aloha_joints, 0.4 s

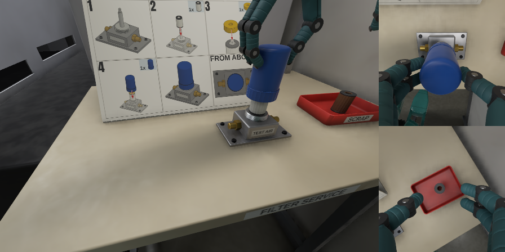R joints 67 77 -41 98 -107 87 -40, 553 -394 201, 38 -11 -92, -28 -96 1, 52, tips 0 -35 145, 12 34 147, -12 34 146. L joints 101 4 -59 51 78 -99 166, 487 -139 158, 0 0 -100, 17 -99 0, 43, tips 0 30 145, 12 -30 146, -12 -30 146. Torso joints 472. Base. Head 0 35. Camera 196 0 220, 82 0 -58, 0 -100 0
[1.771, 0.064, -1.032, 0.889, 1.357, -1.724, 2.889, 0.34, 0.000, 0.030, 0.145, 0.012, -0.030, 0.146, -0.012, -0.030, 0.146, 1.170, 1.352, -0.709, 1.709, -1.875, 1.520, -0.696, 0.41, 0.000, -0.035, 0.145, 0.012, 0.034, 0.147, -0.012, 0.034, 0.146, 0.472, 0.000, 0.000, 0.000, -0.001, 0.618]

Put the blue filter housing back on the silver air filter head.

[1.718, 0.053, -1.053, 0.896, 1.324, -1.684, 2.888, 0.22, 0.000, 0.006, 0.137, 0.012, -0.011, 0.141, -0.012, -0.010, 0.142, 1.170, 1.352, -0.709, 1.709, -1.875, 1.520, -0.696, 0.41, 0.000, -0.035, 0.145, 0.012, 0.034, 0.147, -0.012, 0.034, 0.146, 0.473, 0.000, 0.000, 0.000, -0.001, 0.617]
